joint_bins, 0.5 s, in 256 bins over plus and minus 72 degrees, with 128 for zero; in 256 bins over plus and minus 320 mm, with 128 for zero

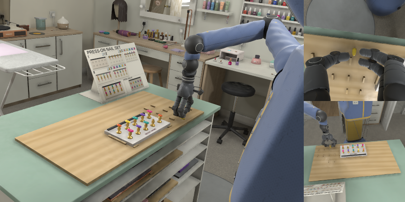R joints 126 70 -132 129 -77 4 60, 540 -442 833, 0 1 -100, 8 100 1, 23, tips 0 -23 159, 15 22 160, -15 22 160. Torso joints 572. Base. Camera 88 861 1443, 41 -83 -37, -88 -47 9

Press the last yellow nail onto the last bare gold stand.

127 128 125 128 131 126 129 22 128 129 128 128 127 128 128 127 128 128 128 128 128
